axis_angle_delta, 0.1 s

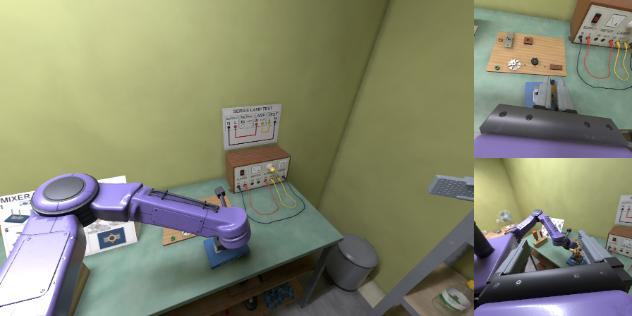R 321 -211 1365, 21 98 -7, 98 -21 1, 94. L 528 149 1034, 67 31 -67, 43 -91 0, 13. Base. Camera 138 19 1511, 85 19 -50, 22 -98 0

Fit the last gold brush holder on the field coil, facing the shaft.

right position: 0.0 0.0 0.0
left position: -1.2 -1.1 -4.7; rotation: 0.05 0.04 1.00 9.5; gripper: 0.0
base: 0.0 0.0 0.0
